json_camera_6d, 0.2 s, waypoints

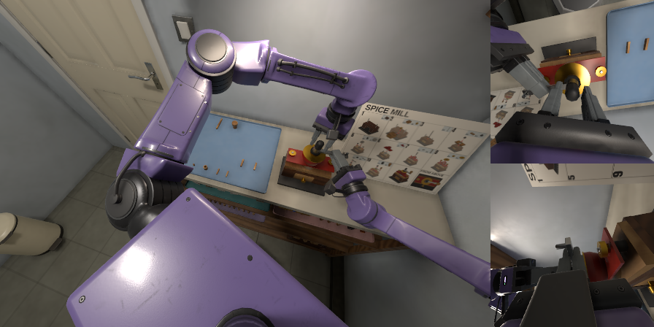R 324 -32 590, -14 -84 52, 0 53 85, 7. L 261 -68 570, 0 53 85, -80 -51 32, 38. Base. Head 40 58. Camera 662, 0 -53 -85
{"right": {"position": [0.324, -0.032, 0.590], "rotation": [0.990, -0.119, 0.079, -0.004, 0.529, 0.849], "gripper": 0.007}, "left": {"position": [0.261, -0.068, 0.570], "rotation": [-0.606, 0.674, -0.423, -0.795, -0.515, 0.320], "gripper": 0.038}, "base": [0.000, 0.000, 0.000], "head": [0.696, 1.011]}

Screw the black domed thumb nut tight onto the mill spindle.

{"right": {"position": [0.324, -0.032, 0.590], "rotation": [0.990, -0.119, 0.078, -0.003, 0.529, 0.849], "gripper": 0.000}, "left": {"position": [0.262, -0.068, 0.571], "rotation": [0.003, 0.847, -0.532, -1.000, 0.002, -0.004], "gripper": 0.038}, "base": [0.000, 0.000, 0.000], "head": [0.696, 1.011]}
